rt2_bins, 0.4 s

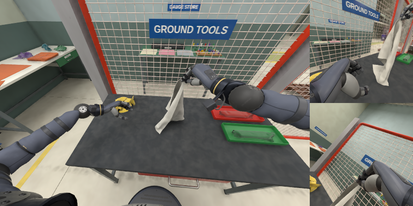R 528 -85 1233, 61 42 -67, 55 38 74, 0, tips 12 47 123, 21 46 124, 2 50 127, -12 47 122, -28 49 109. L 503 198 1001, -6 -73 -68, -91 31 -25, 44, tips 15 -17 124, 21 -77 126, 4 -77 125, -13 -77 121, -28 -79 109. Base. Head 5 45. Camera 131 7 1478, 70 6 -71, 9 -100 0

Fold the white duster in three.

0 136 125 129 128 130 83 255 128 128 128 128 128 128 128 128 128 128 128 128 128 128 128 128 128 128 128 128 128 137 128 128 128 128 128 128 128 128 128 128 128 128 128 128 128 128 128 128 128 128
